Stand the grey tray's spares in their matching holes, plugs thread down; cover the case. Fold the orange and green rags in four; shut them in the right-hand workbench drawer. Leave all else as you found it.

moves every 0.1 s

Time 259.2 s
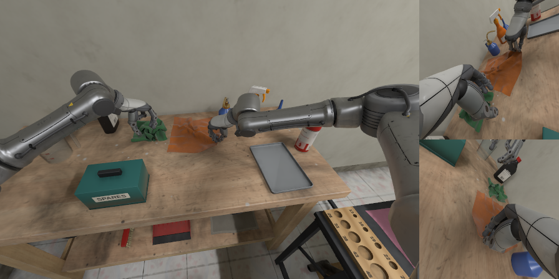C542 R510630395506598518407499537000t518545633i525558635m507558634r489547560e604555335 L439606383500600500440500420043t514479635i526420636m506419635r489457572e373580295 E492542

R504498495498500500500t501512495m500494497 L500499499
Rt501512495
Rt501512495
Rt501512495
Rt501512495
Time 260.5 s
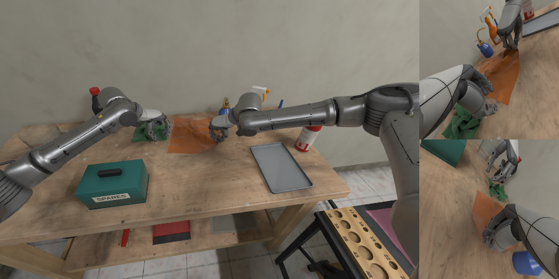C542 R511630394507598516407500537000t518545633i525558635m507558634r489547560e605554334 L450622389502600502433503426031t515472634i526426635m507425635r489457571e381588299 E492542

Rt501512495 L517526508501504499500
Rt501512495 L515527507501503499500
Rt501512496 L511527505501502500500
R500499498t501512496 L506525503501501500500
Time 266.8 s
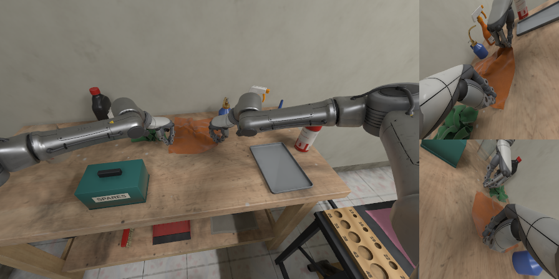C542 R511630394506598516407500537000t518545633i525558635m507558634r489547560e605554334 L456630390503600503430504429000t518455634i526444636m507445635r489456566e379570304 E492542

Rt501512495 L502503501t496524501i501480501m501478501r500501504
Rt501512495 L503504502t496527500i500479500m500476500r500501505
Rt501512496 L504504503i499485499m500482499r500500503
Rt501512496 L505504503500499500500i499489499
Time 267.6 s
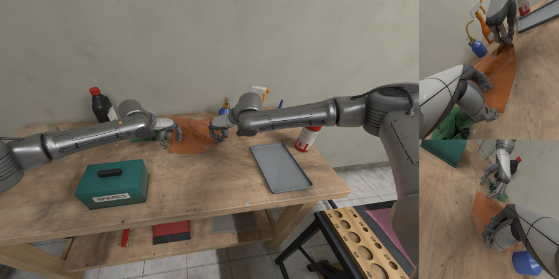C542 R511630394506598516407500537000t518545633i525558635m507558634r489547560e605554334 L458634393502600502430503428050t513483634i525416636m507416635r489457571e383573307 E492542

Rt501512495 L503506502
Rt501512495 L502506501
Rt501512495 L501506500
Rt501512495 L501506500
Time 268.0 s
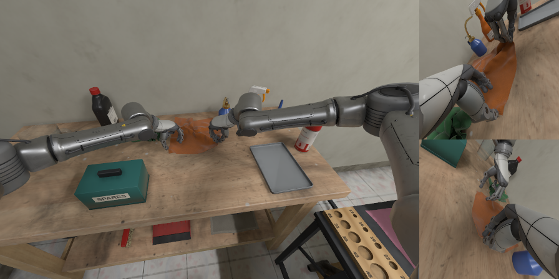C542 R511630394506598516407500537000t518545633i525558635m507558634r489547560e605554334 L459637394502600502431503427050t513483634i525416636m507416635r489457571e385575307 E492542

Rt501512495 L501506500
Rt501512495 L501507499
Rt501512495 L500507499
Rt501512495 L500507499
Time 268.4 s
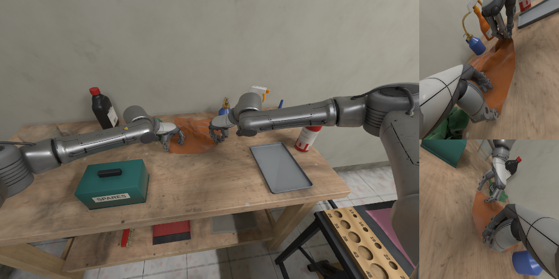C542 R511630394506598516407500537000t518545633i525558635m507558634r489547560e605554334 L460641394502600502431503428050t513483634i525416636m507416635r489457571e386577307 E492542

Rt501512495 L500506498
Rt501512495 L500504498
Rt501512495 L500502499
Rt501512495
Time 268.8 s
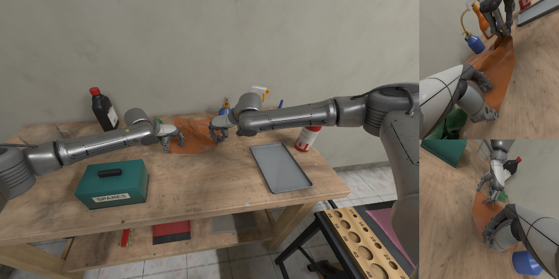C542 R511630394506598516407500537000t518545633i525558635m507558634r489547560e605554334 L460643394502600502431503427050t513483634i525416636m507416635r489457571e386578307 E492542

Rt501512495
Rt501512496 Lt500499500
Rt501512496
Rt501512496 Lt501496500i500503499m499503500
Rt501512495 Lt500495500m499501500
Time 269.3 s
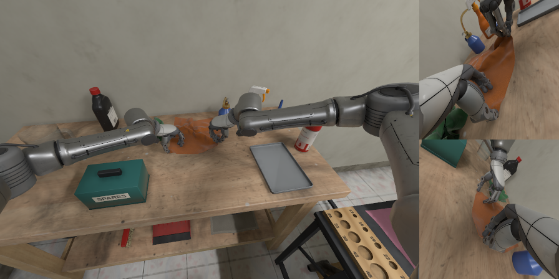C542 R511630394506598516407500537000t518545633i525558635m507558634r489547560e605554335 L459643394502600502431503427048t513482634i525418635m507418635r489457571e386578308 E492542

Rt501512495 Lt501490499i500505499m500503499r500500498
Rt501512495 L500500498500500500500t501484498i499506500m500505499r500500497
Rt501512495 Lt501482497i499508500m500507499r500500497
Rt501512495 L500500499t499504501i500498501m500500501r500500502
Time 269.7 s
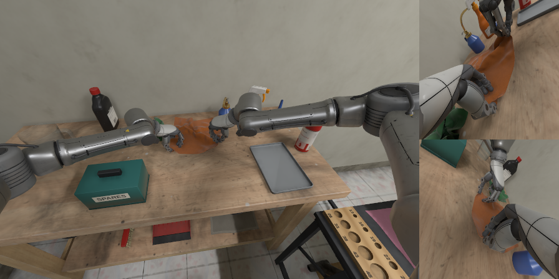C542 R511630394506598516407500537000t518545633i525558635m507558634r489547560e605554334 L459643394502600502431502427026t516466632i525425635m507423634r489457568e386578307 E492542

Rt501512495
Rt501512495 Li501494500
Rt501512495 Lt499503501i501501500m500501501
Rt501512495 Lt500499500m500501500
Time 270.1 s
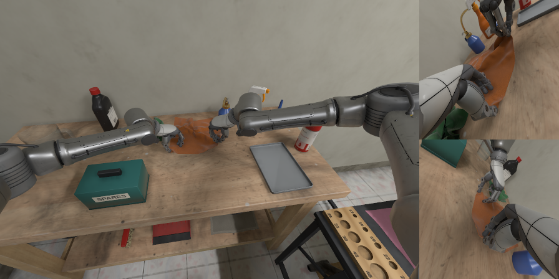C542 R511630394506598516407500537000t518545633i525558635m507558634r489547560e605554334 L459643394502600502431503427038t514475634i526421635m507421636r489457571e386578308 E492542

Rt501512495 Lt500492499i500505500m500504499r500500498
Rt501512495 Lt501486497i499508499m500506498r500500497
Rt501512495 Lt500499500i500502500m500501500r500500501
Rt501512495 Lt500502501i500502500m500503501r500500502
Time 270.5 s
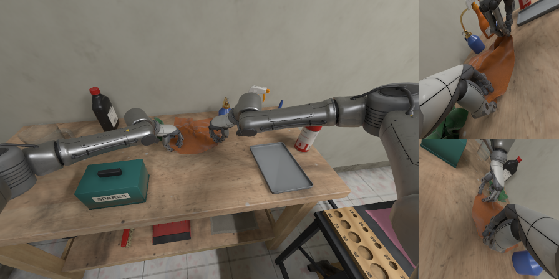C542 R511630394506598516407500537000t518545633i525558635m507558634r489547560e605554334 L459643394502600502431503427026t516468633i526427635m507425634r489457570e386578307 E492542

Rt501512495 Lt499502501m500500501r500500501
Rt501512495 Lt500494499i499504499m500504499r500500497
Rt501512495 Lt501486496i499508498m500507497
Rt501512496 Lt501485496i499508498r500500497
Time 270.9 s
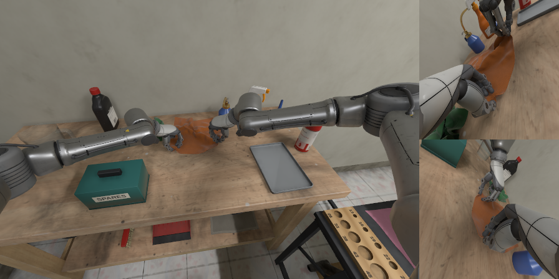C542 R511630394506598516407500537000t518545633i525558635m507558634r489547560e605554334 L459643394502600502431502427018t516464632i525430634m507428634r489457569e386578307 E492542

Rt501512496 Lt500489497i500506499m500505499r500500497
Rt501512496 Lt499495499i500504500m500503500r500500497
Rt501512495 Lt499497500i500503500m500503500r500500497
Rt501512495 Lt499497500i500503500m500503500r500499497
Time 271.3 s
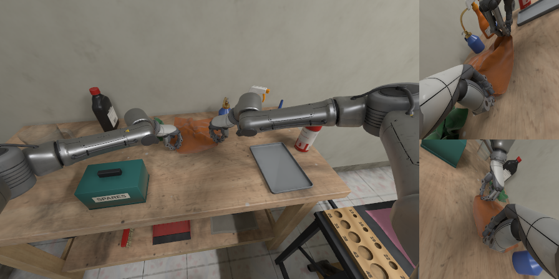C542 R511630394506598516407500537000t518545633i525558635m507558634r489547560e605554334 L459643394502600502431503427002t518453630i525437634m507434633r489456565e386578307 E492542

Rt501512495 Lt499496499i500504499m500503499r500499497
Rt501512495 Lt499496499m500503500r500499497
Rt501512495 Lt499496499i499505499m500503500r500499497
Rt501512495 Lt499496499m500503500
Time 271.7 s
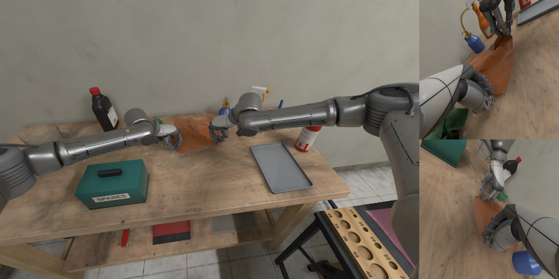C542 R511630394506598516407500537000t518545633i525558635m507558634r489547560e605554334 L459643394502600502431503427000t518452630i525438634m507437633r489455562e386578307 E492542

Rt501512495 Lt499495498i499505499m500503499r500499499
Rt501512495 Lt500494498i499506498r500498499
Rt501512495 Lt500494498m500503499
Rt501512495 Lt500494498
Rt501512495 Lt500494498
Rt501512495 Lt500493498
Rt501512495 Lt500493498
Rt501512495 L500498498t500493498
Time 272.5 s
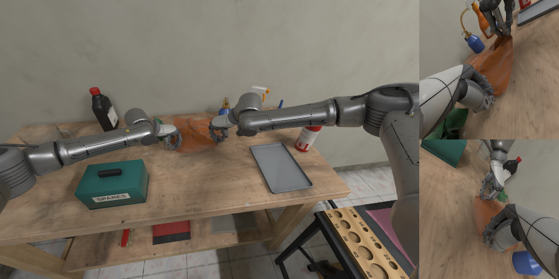C542 R511630394506598516407500537000t518545633i525558635m507558634r489547560e605554334 L459643394502600502431503427000t518452631i525438634m507440632r489453560e386578307 E492542

Rt501512495 L500496498t500493497i499507498
Rt501512495 L500493497t500493497m499502500
Rt501512496 L499490496t500493497
Rt501512496 L499487496t500493497m500502500
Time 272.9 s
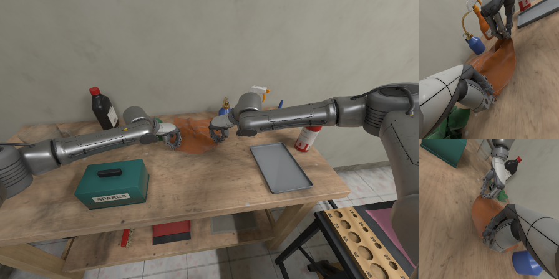C542 R511630393506598516407500537000t518545633i525558635m507558634r489547560e605554334 L459640393502600502431503427000t518452631i525438635m506441632r489453560e385577307 E492542

Rt501512496 L499486496t500493497i499508498e498490501
Rt501512495 L499487496t500493497
Rt501512495 L499487496t500492497
Rt501512495 L499487496t500492497m500501500
